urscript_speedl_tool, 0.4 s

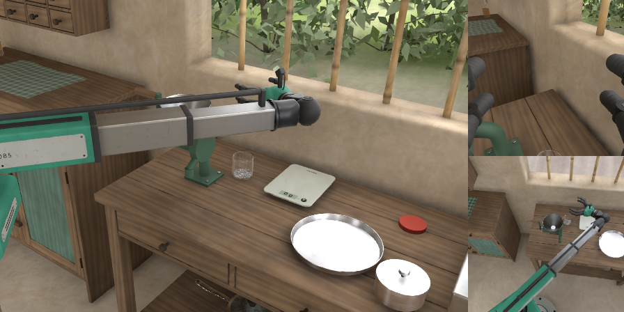R 77 512 1375, -51 8 85, 86 0 51, 103, tips 18 -60 147, 18 60 146, -18 60 146, -18 -60 147. Camera 1629, 1 48 88, 100 -2 0

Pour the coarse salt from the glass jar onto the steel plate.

speedl(in_tool([-0.103, 0.000, 0.007, 0.00, 0.00, 0.00]), a=5)
rq_move(46)
set_thumb([0.000, 0.000, 0.000])
set_index([0.000, 0.000, 0.000])
set_middle([0.000, 0.000, 0.000])
set_ring([0.000, 0.000, 0.000])
